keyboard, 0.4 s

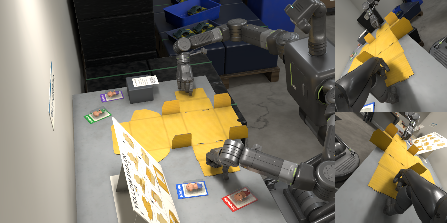R 50 1087 1684, 0 100 -6, 9 -6 -99, 31, tips 16 15 107, 16 79 107, 6 44 74, -10 40 66, -21 39 60. L 147 1087 1143, -2 100 6, 26 7 -96, 30, tips 16 -16 107, 16 -79 108, 6 -44 74, -10 -40 66, -21 -39 60. Base. Camera 1085, -3 58 82, 100 5 0

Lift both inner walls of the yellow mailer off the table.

R> d5 r1 s8 L> d1 r2 w7 thumb 0 1 0
